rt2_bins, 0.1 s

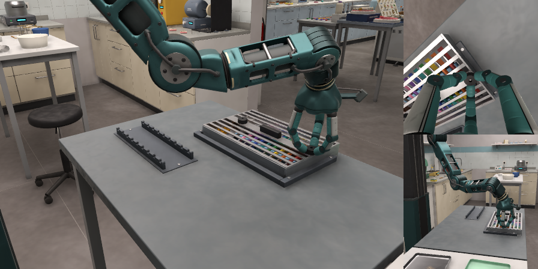R 549 -193 53, 1 0 -100, -91 -41 0, 19, tips 0 -18 152, 14 8 152, -16 9 152. Base. Camera -57 -603 402, 53 74 -42, 81 -59 -2

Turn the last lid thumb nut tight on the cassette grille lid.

0 128 128 128 128 128 114 248 128 128 128 128 128 128 128 127 127 128 128 128
